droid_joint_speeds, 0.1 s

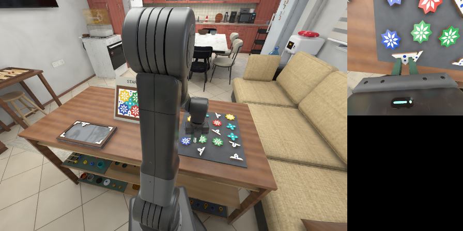R joints 28 21 111 -1 48 -16, 332 -224 80, -1 -1 -100, -20 -98 1, 18. Torso joints 342. Base. Camera -86 -19 633, 75 -16 -64, -21 -98 0

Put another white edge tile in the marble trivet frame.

[-0.70, -0.04, 0.06, -0.01, 0.00, 0.78, 0.92, 0.000, 0.000, 0.000, 0.00]
